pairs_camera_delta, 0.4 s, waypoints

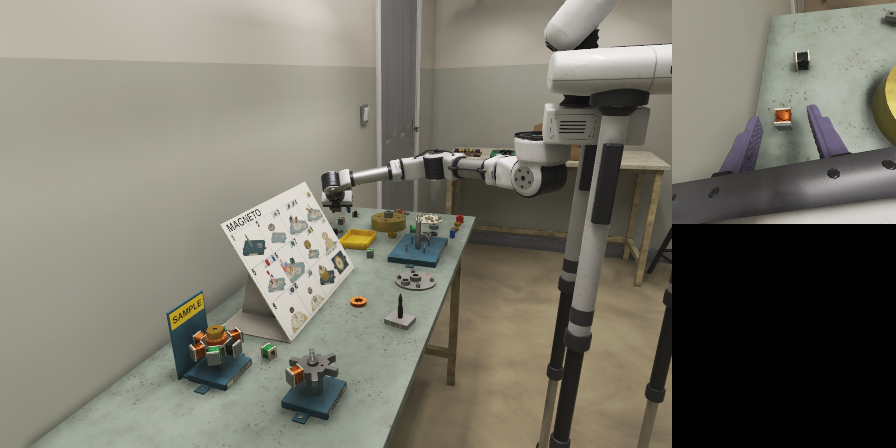R 20 -56 1713, 16 38 91, 98 1 -18, 50. Base. Camera 551, -4 -95 -31

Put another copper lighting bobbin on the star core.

position x=-6 y=+12 z=+14 rotation rx=+0.4 ry=-0.6 rz=-0.2 | base forward=+0 left=+0 turn_left=+0.0
